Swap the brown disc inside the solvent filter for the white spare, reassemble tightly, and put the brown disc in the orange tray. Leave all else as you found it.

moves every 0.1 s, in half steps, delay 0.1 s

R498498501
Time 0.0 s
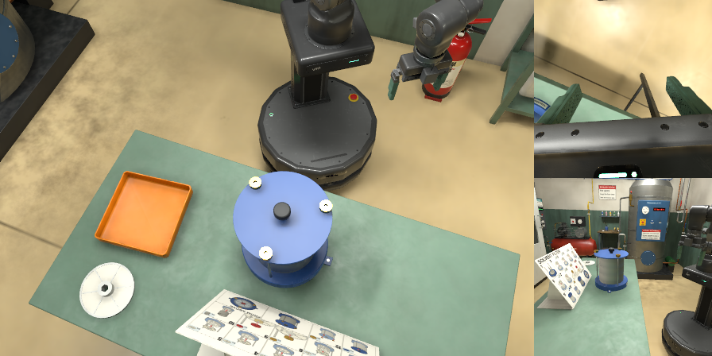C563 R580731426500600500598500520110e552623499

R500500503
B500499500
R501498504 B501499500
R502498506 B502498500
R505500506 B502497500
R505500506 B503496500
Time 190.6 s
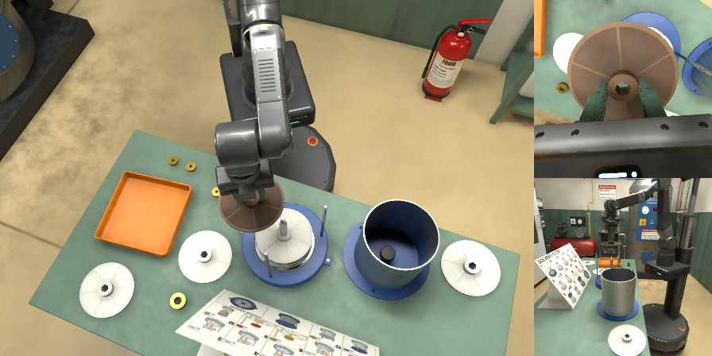C563 R470720352501600500599499516040e484623434

R380502534500498503500
R381516532
R386532532498498501500
R393550531
R401564528501498502500
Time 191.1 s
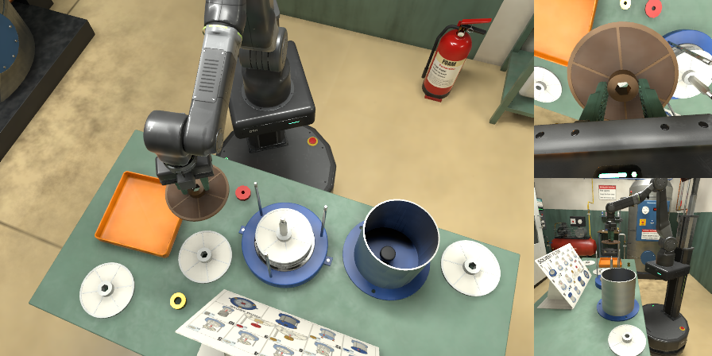C563 R439727360501600500598499517040e475624433

R408576525
R415584524501498502500
R418590525
R420592523498498501500
R420592523
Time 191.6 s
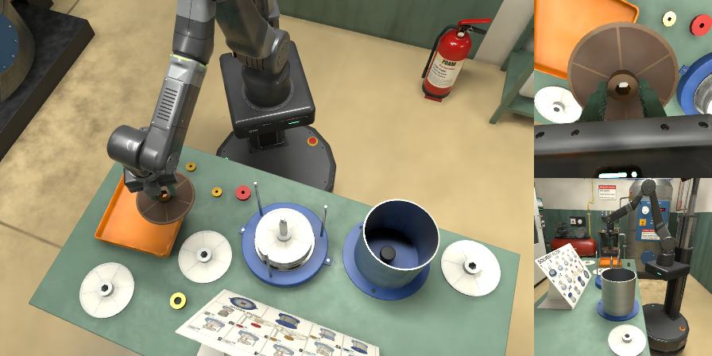C563 R415749366501600500598499519040e461631420

R421590522500498503500
R424588523
R430582521500498500500
R445564517
R464542512
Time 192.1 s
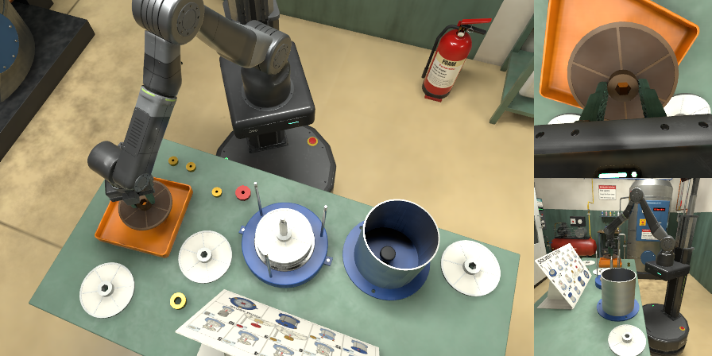C563 R395771371501600500598499521040e443643409

R485520507
hold
hold
hold
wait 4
R504520502
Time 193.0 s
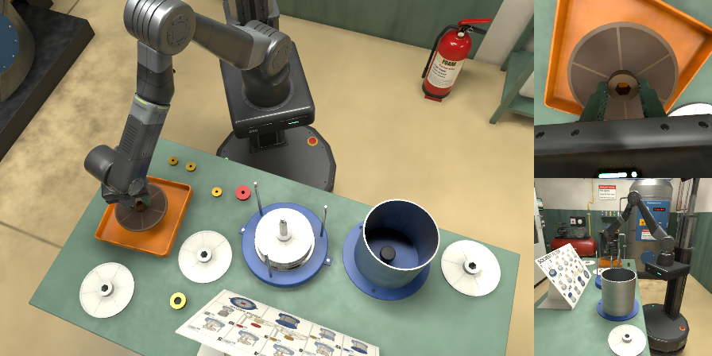C563 R393774371501600500598499521040e441645408

R504540502
R501550502
R501546502
R501538502
R501526502
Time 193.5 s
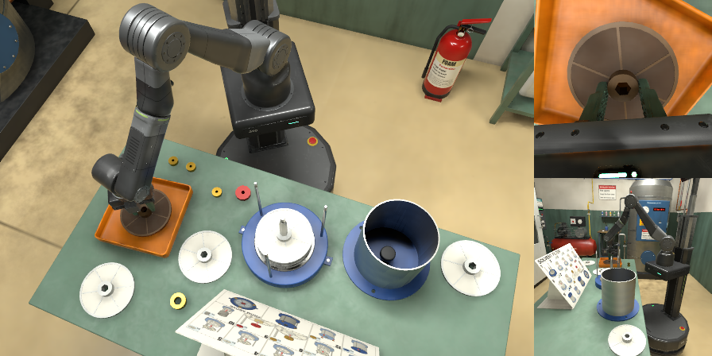C563 R393786371501600500598499521040e437652403

R502512503
hold
R501498502
hold
R501498502498500501517
hold
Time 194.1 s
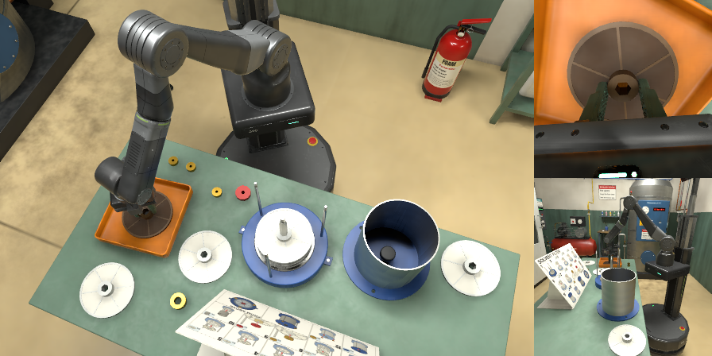C563 R393788371500600500598500521040e436653402

hold
hold
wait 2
R501496502
R501478502
R499460496
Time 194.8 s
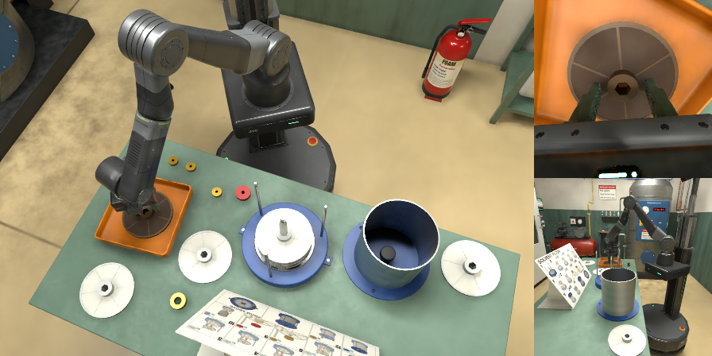C563 R393787371500600500598500521057e437652403

R491452472
R479456443500502500500
R469468416
R463480402500504500500
R461484396
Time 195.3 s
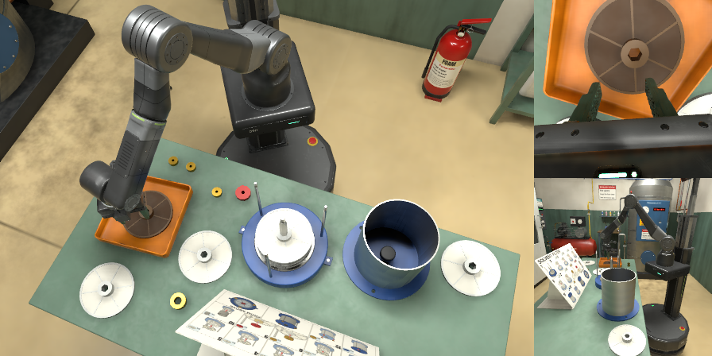C563 R388777357500600500598500520057e438655399

R461484396500502500500
R461484396500502500500
R462484398498504501500
R463484402498504501500
R466488413
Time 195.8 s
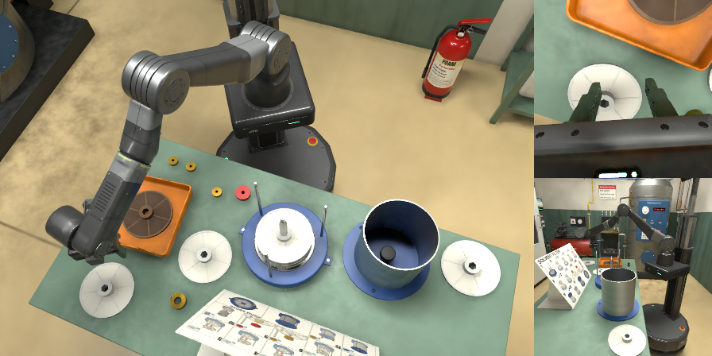C563 R378773328500600501599500516057e434673386

R477504440498502501500
R490518470
R497514490
hold
hold
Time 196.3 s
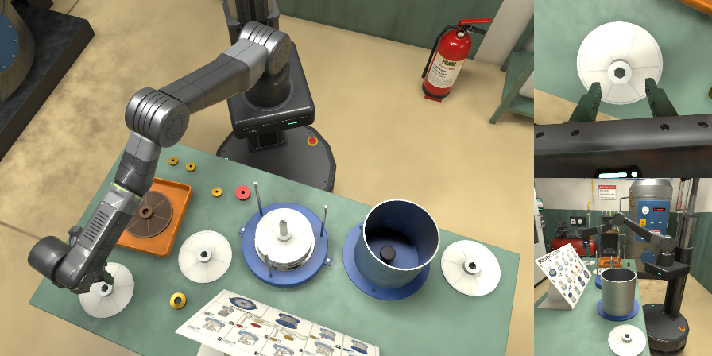C563 R373775317500600500599500515057e432684381

hold
hold
R500500503500524500500
R497506502500550500500
R495516504500568500500
R495526504500572500500
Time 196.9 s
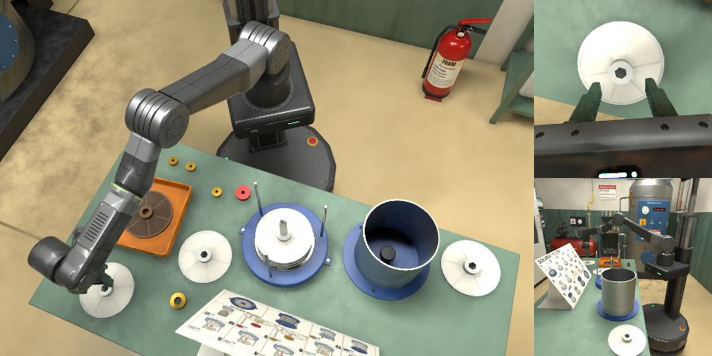C563 R372776317500600500600500491057e431685381

R498540504500546500500
R501550502500516500500
R501544502
R501530502498500501467
R501514502
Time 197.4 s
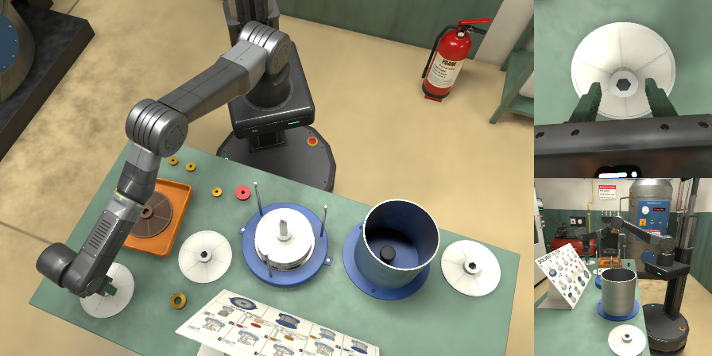C563 R372788317500600501593500463057e430691379

hold
hold
hold
hold
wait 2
R502472503
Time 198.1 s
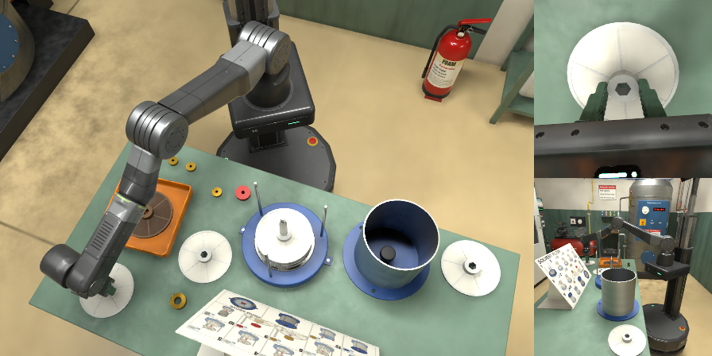C563 R372789317500600500593500463039e430691379

R505446504
R518422507500496500500
R537416509500494500500
R571422517500492500500
R599436525500490500500
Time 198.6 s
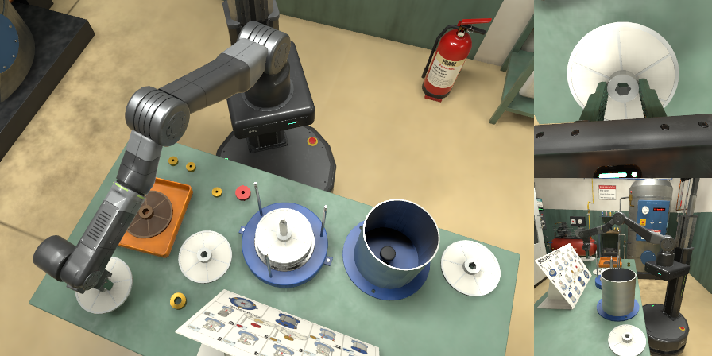C563 R377773318500600500594500466039e436675383

R613440527502488499500
R613440527502488499500
R613442527500488500500
R615442528500488500500
R613442530502488499500
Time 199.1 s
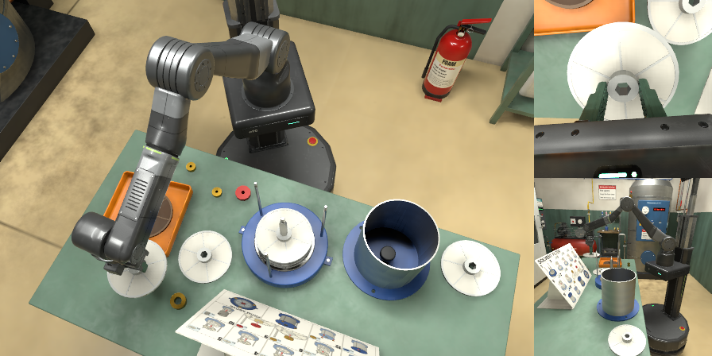C563 R408757325499600500597501477039e455651394

R611442526502488499500
R612442525500488497500
R613442527499488498500
R613442527500488500500
R613442527502490499500
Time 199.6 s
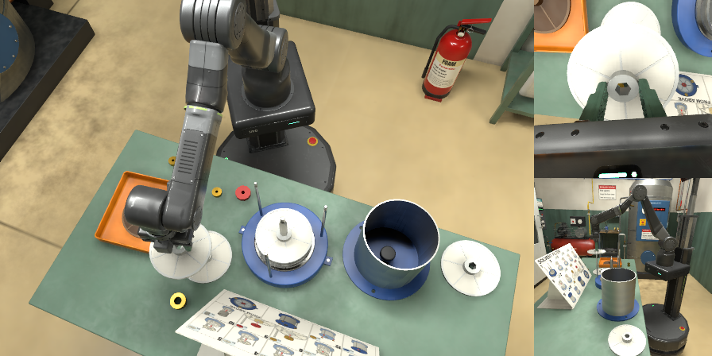C563 R438742333500600499599500488039e472636408

R613442527502490499500
R613442527500488500500
R614442524500488500500
R612444525502488499500
R615448526500488497500
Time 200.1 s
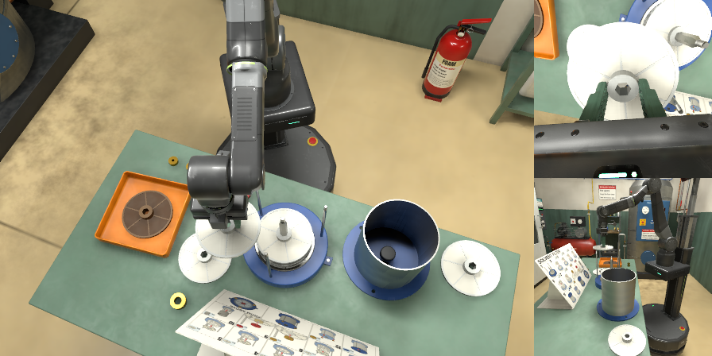C563 R469727340499600500600501498039e485627423

R613462527499486498500
R595508523500484500500
R573554517502484499500
R540566507502488499500
R512552503500494500500
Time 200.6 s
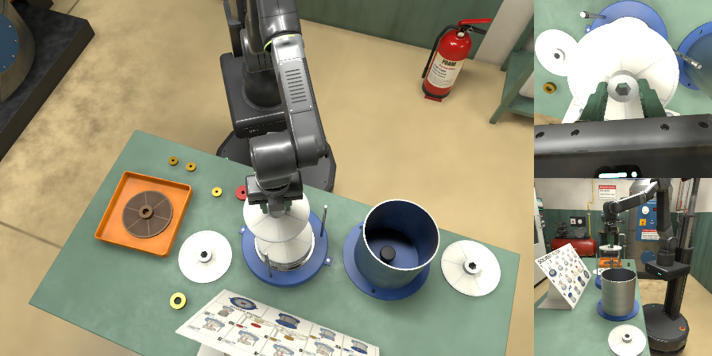C563 R493729345500600500599500512039e493626426

R500528503499498498500
hold
hold
hold
hold
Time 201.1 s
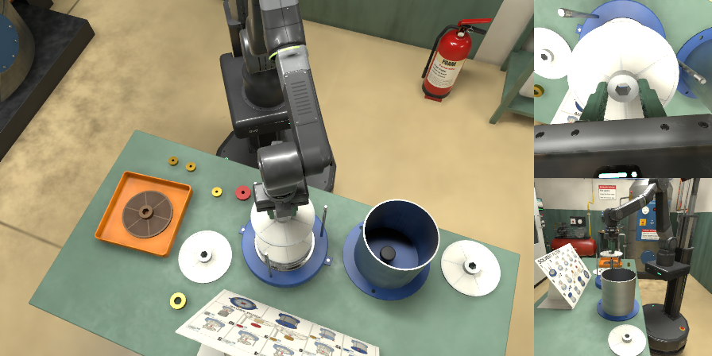C563 R494734345500600500599500514039e493627424

hold
hold
hold
R498498501
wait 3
R500512503500498500500
R500526503
R500534503
R500532503
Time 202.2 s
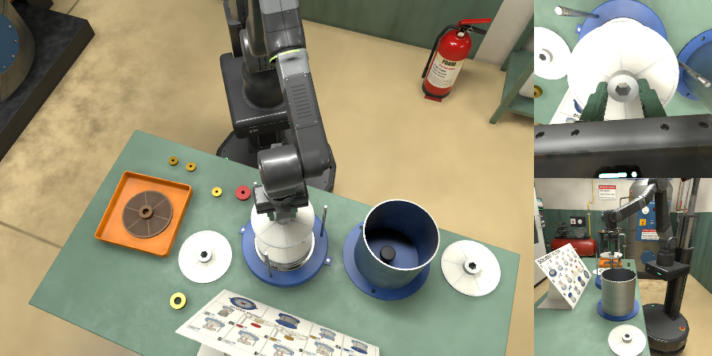C563 R494738345500600500599500515039e493628422

R501532502
R501534502
R500544503
R500554503
R498560501
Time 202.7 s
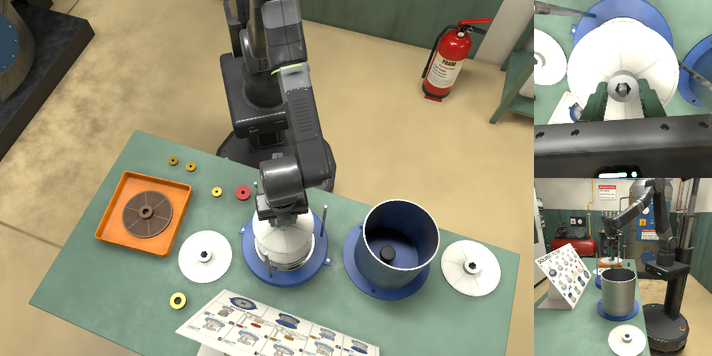C563 R494750345500600500599500515039e495632415

R500558503
R501546502
R501530502
R500514503
hold
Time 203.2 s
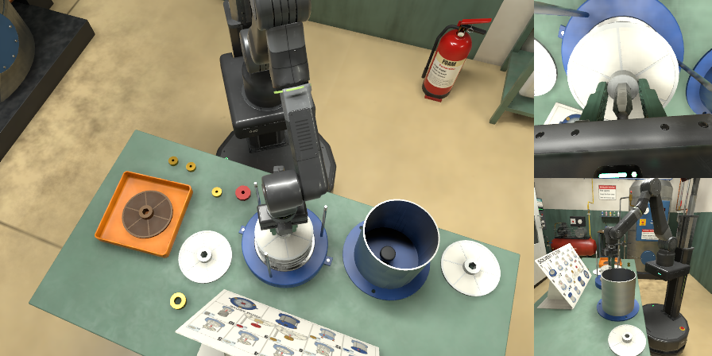C563 R494762345500600500599500515039e497636408

hold
hold
R498498501500500500517
hold
hold
R501498502
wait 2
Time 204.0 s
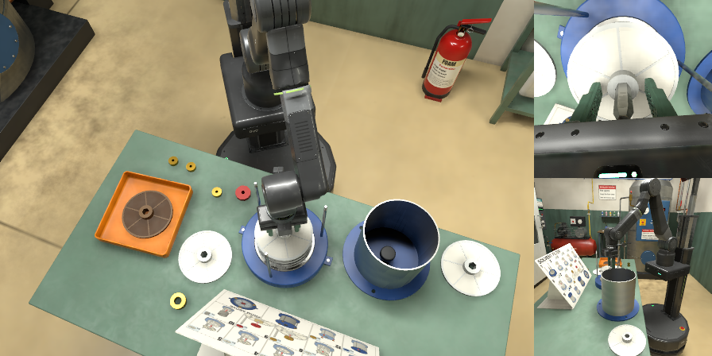C563 R494762345500600500599500515056e496636408

R500494503
R500474503
R500450503
R498426501
R500412500
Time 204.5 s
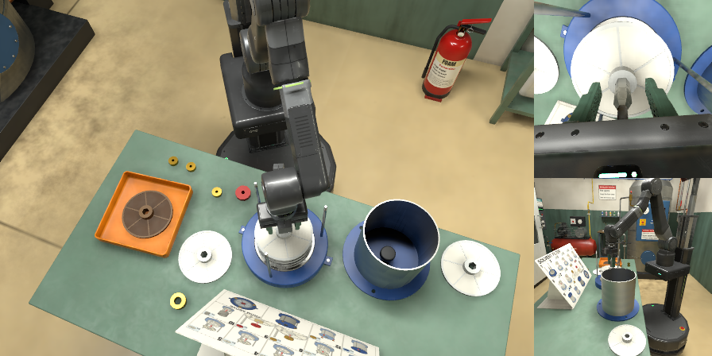C563 R494755346500600500599500515056e495632414

R500404500
R506402501
R535410496
R570426492500498500500
R600454486
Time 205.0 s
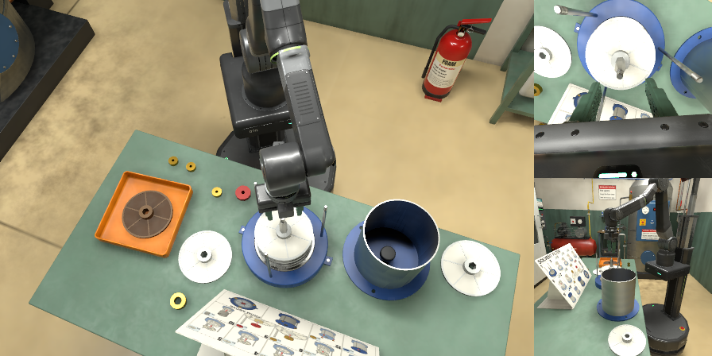C563 R499730345500600500599500515056e495626426

R619476482
R625488480
R627490481500498500500
R627494481
R627496481
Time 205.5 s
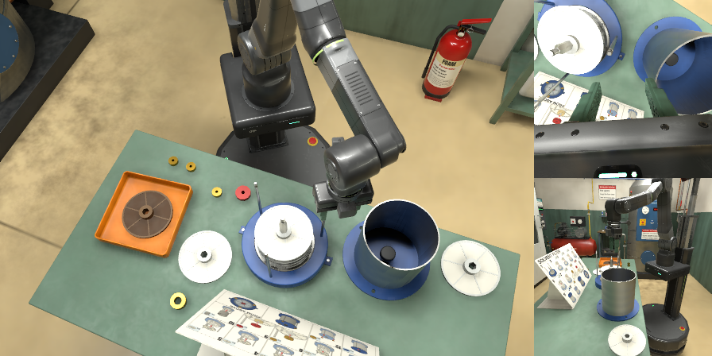C563 R532724340499600500599501516056e509631421

R627502481
R625508483
R624516481499498498500
R624524481
R622530482
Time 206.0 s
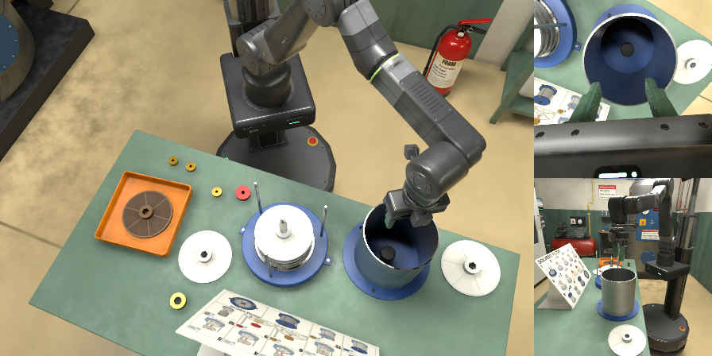C563 R566727335499600500599501517056e527643412

R619534482
R618538483500498497500
R615544483
R608558483499498498500
R599572485
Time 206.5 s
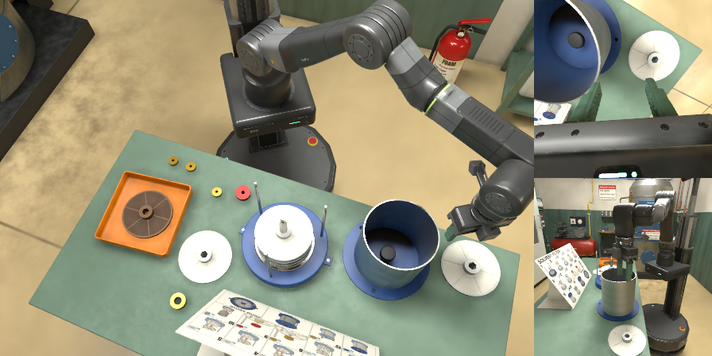C563 R599738330500600501598500518056e549666404

R579592488
R556608490
R531616494499498498500
R513612498
R503588500
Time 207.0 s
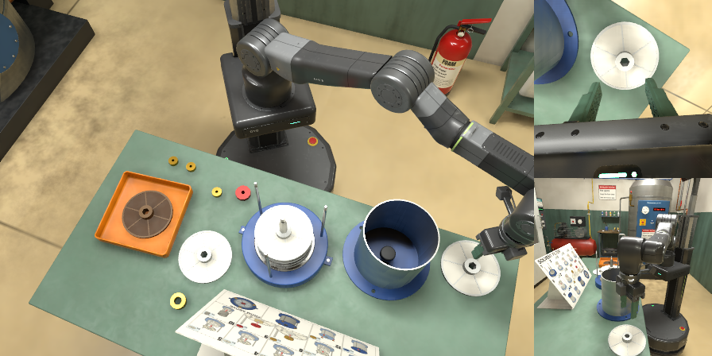C563 R616766327499600500598501519056e560690399

R498558501
R496526501
R496508501
R498498501
hold
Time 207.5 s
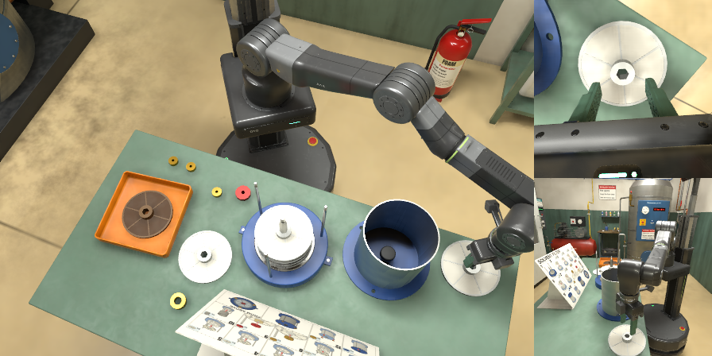C563 R616777327500600500598500519056e561693398

R498500501
R497516502
R495534504
R497548502
R498548501
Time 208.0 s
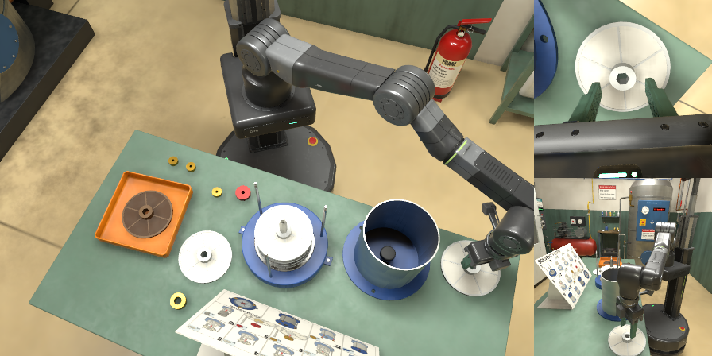C563 R616784327500600500598500519056e562697397

R498540501
R498526501
R497514502
hold
hold
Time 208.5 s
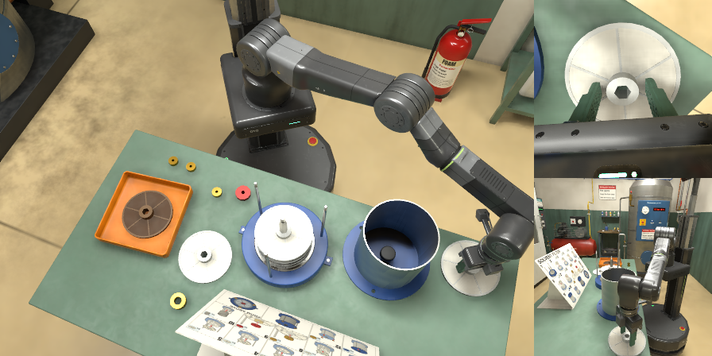C563 R616791327500600500598500519056e563700397

R498496501500500500467
hold
hold
hold
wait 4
R497496502
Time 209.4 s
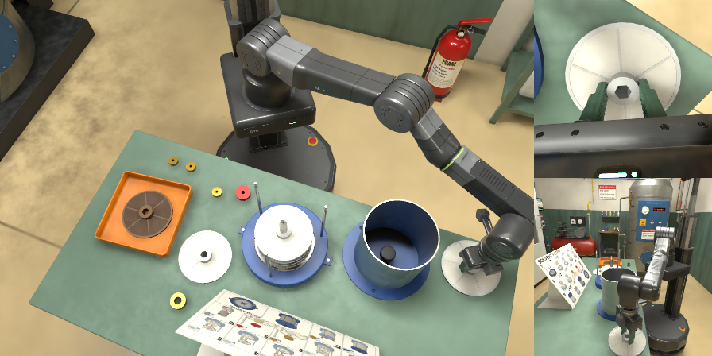C563 R616791327500600500598500519040e563701397

hold
hold
hold
R497472500
R497444500
R497412502
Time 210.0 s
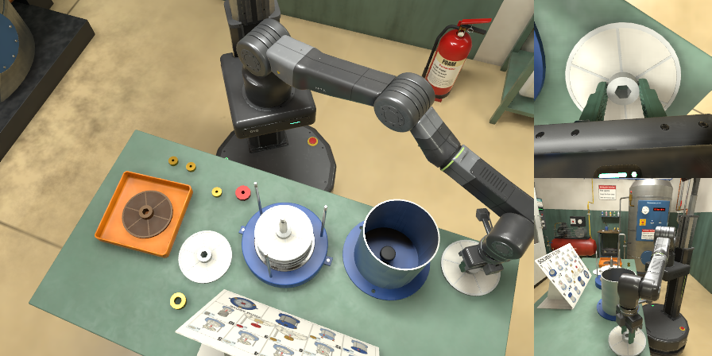C563 R616787327500600500598500519040e562697397

R497390502
R498376501
R497374502
R488376504500502500500
R475376507
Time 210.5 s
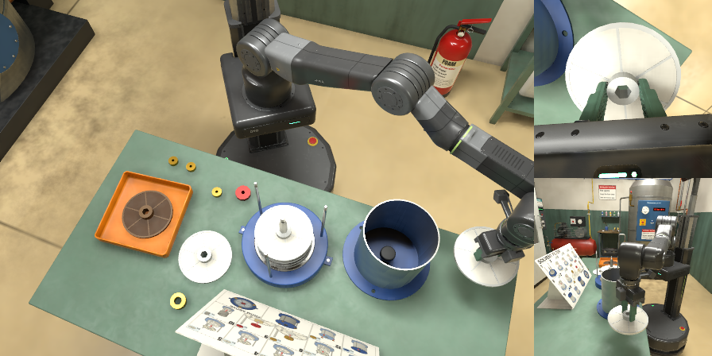C563 R616757327500600500598500519040e558683400

R450388508
R427402513500502500500
R404426516
R389448519
R380468521
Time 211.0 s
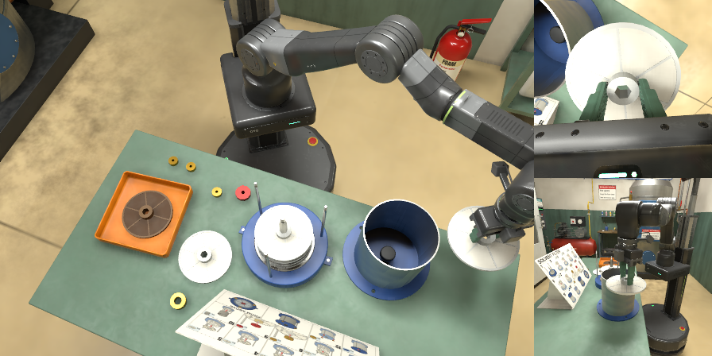C563 R598732330500600499598500518040e542658406

R379476522
R377478521501502502500
R375480520
R375480520
R377480521500502500500
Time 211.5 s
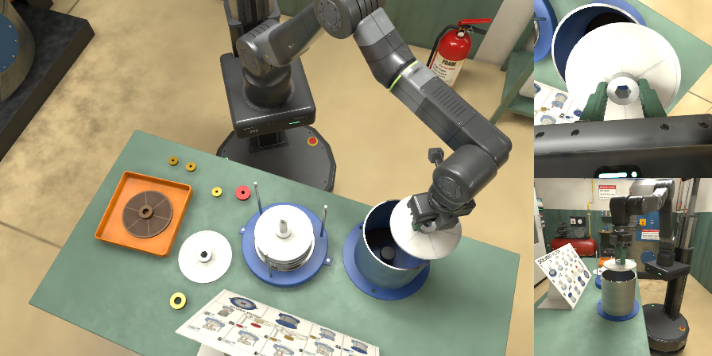C563 R565726335500600500599500517040e522639415

R377480521
R377480521
R377480521
R377480521
R377480521
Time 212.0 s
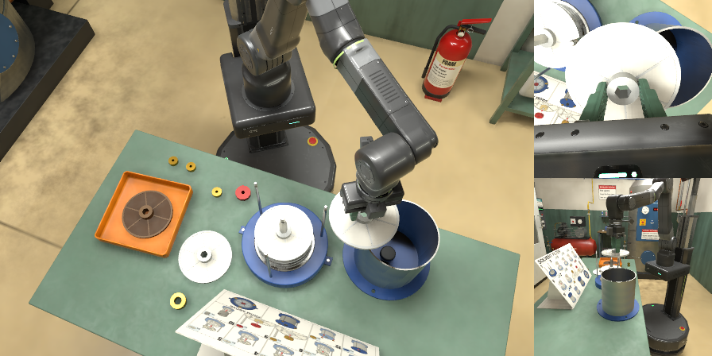C563 R532721340501600500599499516040e505629424

R377484521501502502500
R377494521
R383512518
R408546515500502500500
R438576512
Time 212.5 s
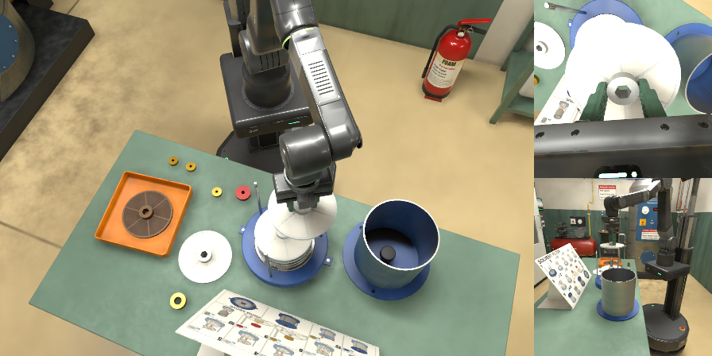C563 R499721345501600500599499515040e493625428

R469574506
R490552503
R498526501
hold
hold
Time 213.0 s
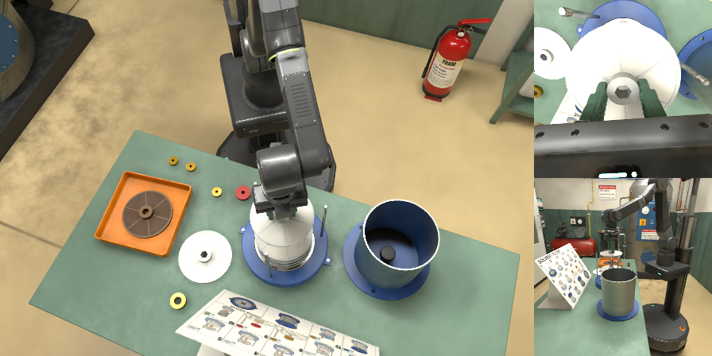C563 R493736345500600500599499514040e493627423

hold
hold
hold
R502500503
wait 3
R500510503
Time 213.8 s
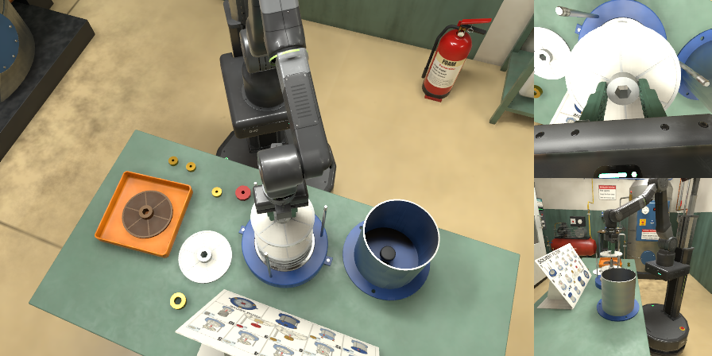C563 R494736345500600500599499514040e493627423

R500522503
R501528502498498501500
R501530502
R500530503500500500500
R500530503
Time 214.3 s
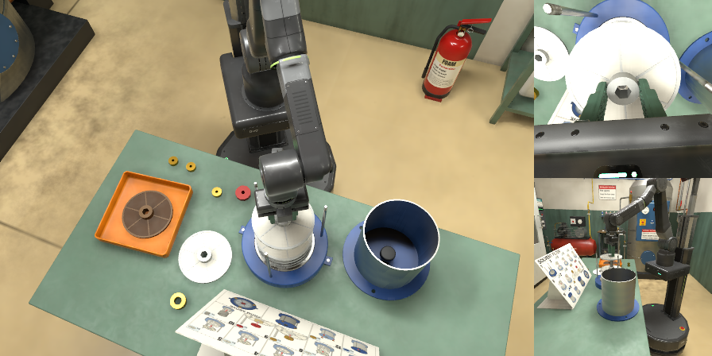C563 R494743346500600500599500515040e494629419

R498532501
R500536503
R501540502
R500542503
R500536503
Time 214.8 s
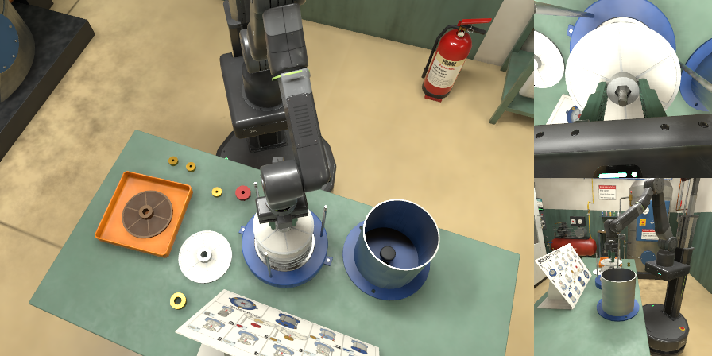C563 R494754346500600500599500515040e495633413

R500526503
R500512503
hold
hold
R501498502500500500517
hold
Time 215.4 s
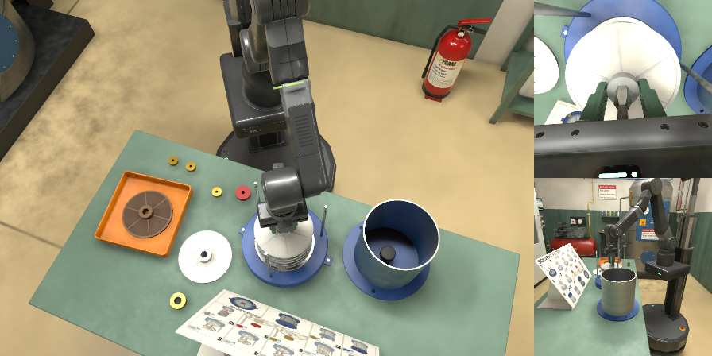C563 R494758346500600500599500515040e496634411

hold
hold
R498500501
hold
R500488503
